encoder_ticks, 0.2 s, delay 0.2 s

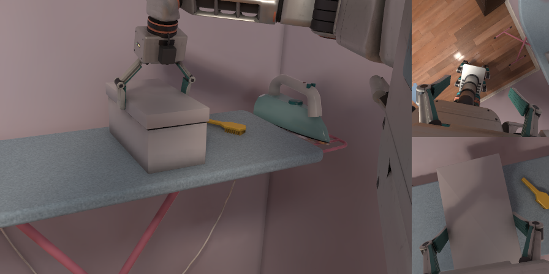R joints 87 74 -83 82 -135 101 -158, 567 -664 987, 19 -18 -97, -70 -71 0, 142. L joints 132 4 -84 90 -89 120 -129, 339 -48 1271, 0 0 -100, 0 -100 0, 144. Torso joints 310. Camera 175 248 1281, 26 -90 -35, -96 -29 4
3036,2892,1104,2981,516,3198,245,142,3552,2096,1091,3076,1040,3408,576,144,310

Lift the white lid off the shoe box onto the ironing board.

3093,2784,1079,2923,489,3257,261,137,3550,2096,1091,3077,1040,3406,578,144,311
